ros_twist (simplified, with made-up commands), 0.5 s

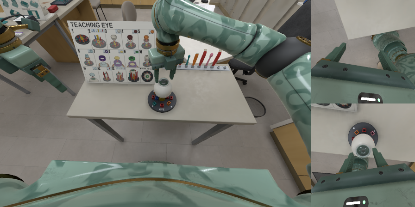R 473 -20 168, 0 0 -100, 34 -94 0, 54. L 383 360 221, -1 0 -100, -42 -91 1, 96. Base. Camera 158 3 479, 52 2 -86, 4 -100 0

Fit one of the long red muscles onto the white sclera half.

right_twist: {linear: {x: 0.033, y: -0.203, z: 0.030}, angular: {x: 0.00, y: -0.01, z: -0.38}}
right_gripper: {position: 0.054}
left_twist: {linear: {x: 0.000, y: 0.000, z: 0.000}, angular: {x: 0.00, y: 0.00, z: 0.00}}
left_gripper: {position: 0.096}
cmd_vel: {linear: {x: 0.000, y: 0.000}, angular: {z: 0.000}}
